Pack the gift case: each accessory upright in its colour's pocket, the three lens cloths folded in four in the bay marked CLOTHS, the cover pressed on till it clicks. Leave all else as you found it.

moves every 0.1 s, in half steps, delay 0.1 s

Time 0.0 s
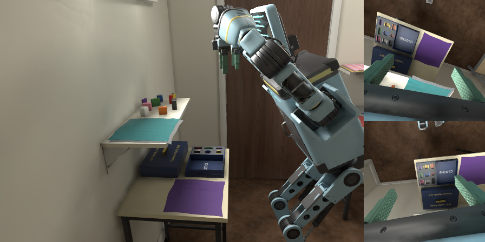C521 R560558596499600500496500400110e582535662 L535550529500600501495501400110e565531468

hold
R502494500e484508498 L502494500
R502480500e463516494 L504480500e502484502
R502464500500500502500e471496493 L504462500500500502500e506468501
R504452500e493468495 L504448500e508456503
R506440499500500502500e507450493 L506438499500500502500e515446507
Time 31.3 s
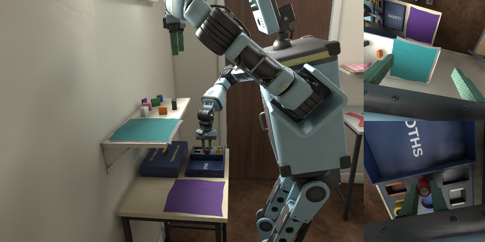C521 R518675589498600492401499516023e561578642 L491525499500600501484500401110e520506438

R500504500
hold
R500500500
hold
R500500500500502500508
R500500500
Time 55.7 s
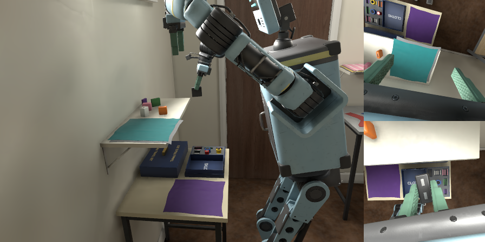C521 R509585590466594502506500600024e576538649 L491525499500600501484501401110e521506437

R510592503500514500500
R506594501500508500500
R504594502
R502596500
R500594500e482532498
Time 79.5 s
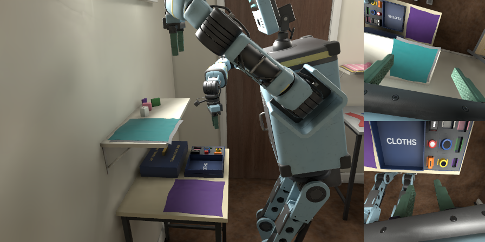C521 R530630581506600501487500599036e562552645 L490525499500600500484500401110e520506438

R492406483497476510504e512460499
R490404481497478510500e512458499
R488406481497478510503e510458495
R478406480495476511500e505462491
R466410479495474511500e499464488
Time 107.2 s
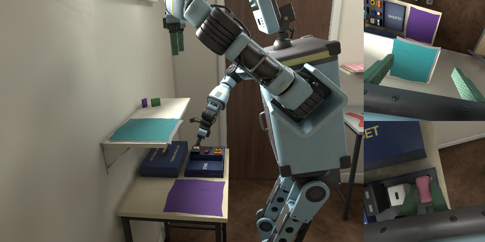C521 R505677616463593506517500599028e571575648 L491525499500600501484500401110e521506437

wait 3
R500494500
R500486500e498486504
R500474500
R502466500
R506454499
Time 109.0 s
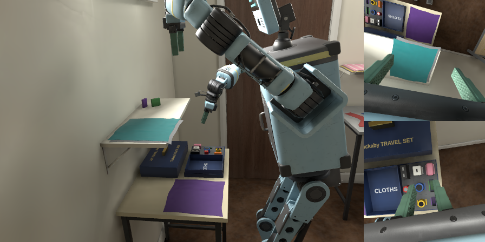C521 R516634611463593502505500600032e593560656 L491525499500600501484501401110e520506438

R501406486500486498500
R501406486500486498500
R499408486500486498504e498472498
R494408484500486498500
R486408485500486498500
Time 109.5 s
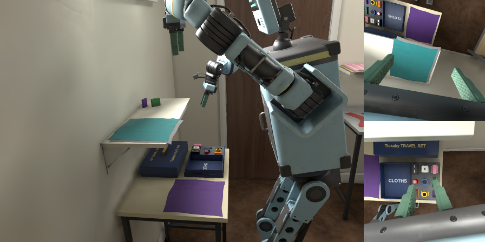C521 R516607607465594497492500600035e596554656 L491525499500600501484500401110e520506438

R475412486500484498500
R460418486502484498500
R442430486502484498500
R428442485500484498500e435454476
R418458488500484500500
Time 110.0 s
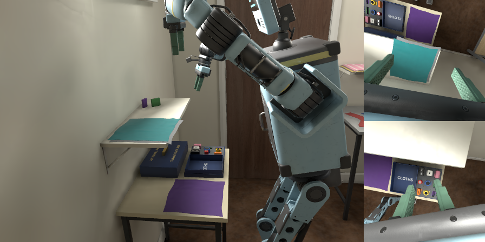C521 R507584603468594493477500597036e585545653 L491525499500600500484500401110e520506438

R413470491500486500500
R409484493500488500500
R405490493500488500500
R405496493500488500500
R405498493502490500500e429488451
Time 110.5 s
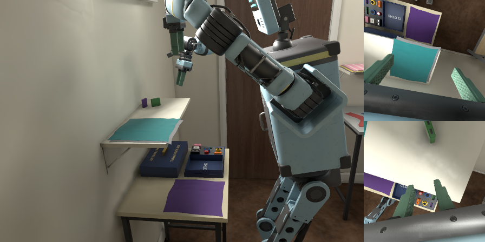C521 R483577600470595488464500593036e566537644 L491525499500600500484500401110e520506438

R405498495502490502500
R407500495500490502500
R415518496500490500500
R431532497502492500500
R458542498
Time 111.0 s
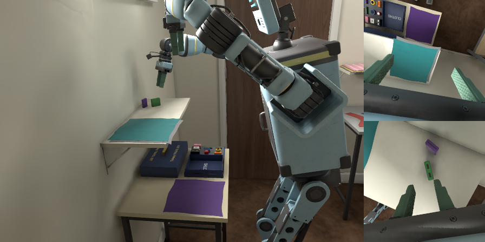C521 R456578598473595485454501589036e543538626 L491525499500600500484500401110e520506438

R482546500500498502500
R494536503
R498522502
R500510500
hold
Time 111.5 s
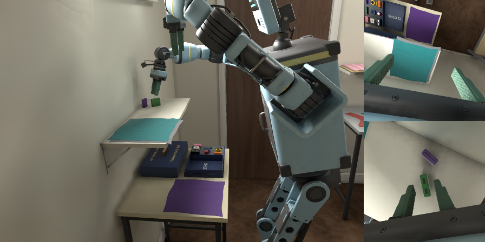C521 R452587598473595485452500588036e541542625 L491525500500600500484500401110e520506438

hold
hold
R500504502
R500508502
R500518500
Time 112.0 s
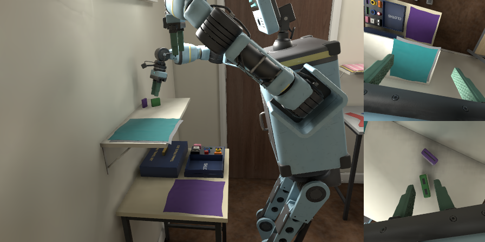C521 R452588598472595485453500588036e541543625 L491525499500600501484501401110e520506438

R500524500
R500528500
R500526502502502500500
R502520502
R500512500500500500500
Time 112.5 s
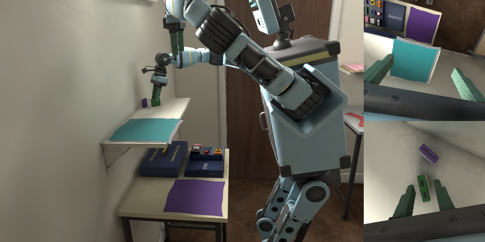C521 R452595598473595486453499588036e541545626 L491525499500600501484501401110e520506438

R500506500
hold
R500500500500500500497
hold
R500500500500500500497
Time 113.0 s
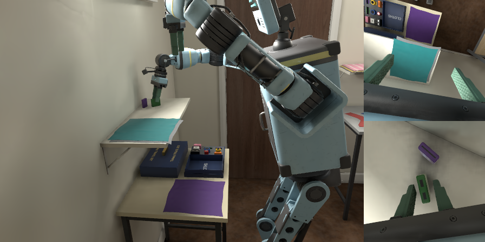C521 R452596598473595486453500588033e541546626 L491525499500600501484501401110e520506438

hold
R500500500500500500497
hold
R500500500500500500497
hold
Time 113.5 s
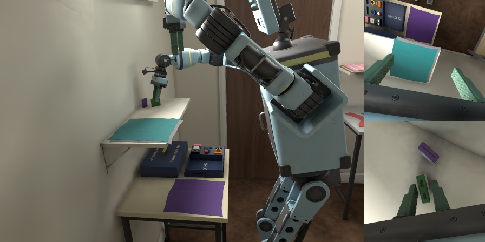C521 R452596598473595486453500588024e541546626 L491525499500600501484500401110e520506438

R500500500500500500497
hold
R500500500500500500497
hold
R500500500500500500497
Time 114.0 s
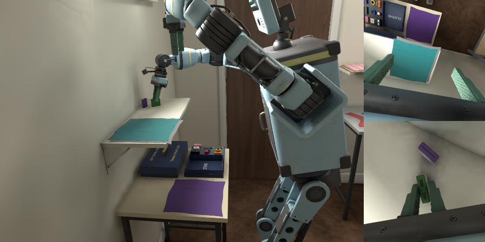C521 R452596598473595486453500588018e541546626 L491525499500600501484500401110e520506438

hold
R500500500500500500497
hold
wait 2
R500492500
R500484500
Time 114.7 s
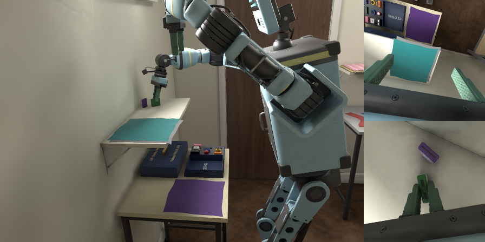C521 R452596598473595486453500588014e541546626 L491525499500600501484500401110e520506438

R500472498
R500462500
R504448502
R512440503500502500500e508466499
R537442508500510498500
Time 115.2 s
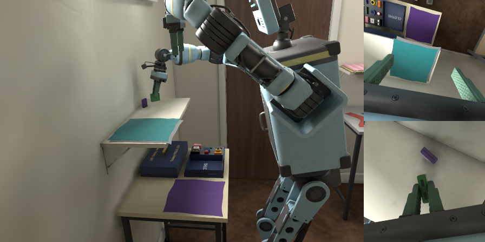C521 R453585598472595486453500588014e542540626 L491525499500600501484500401110e520506437

R566456514502518498500
R582480518502522496500
R591496521502524496500
R593504521500526496500
R595504521500526496500
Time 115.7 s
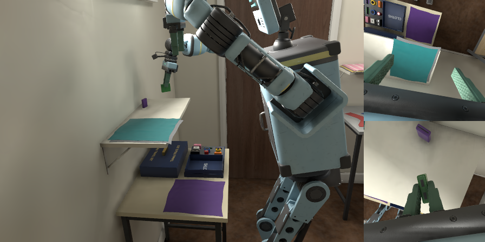C521 R473578603472596492471499596014e559536639 L491525500500600501484501401110e520506438

R595504521502526496500
R594506519502526496500e570502535
R594512519499524494500
R595516521499524494500
R588528519500524496500
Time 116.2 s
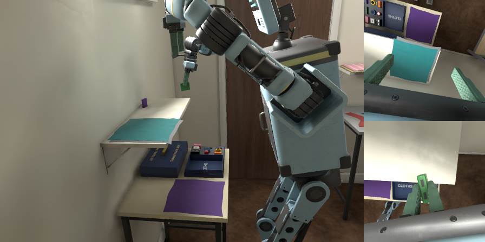C521 R496579608474596499492499600014e575538648 L491525499500600501484501401110e520506437

R582542518500524496500
R570558515500520496500
R560570512500516496500
R543582510500512496500
R529590507500508498500
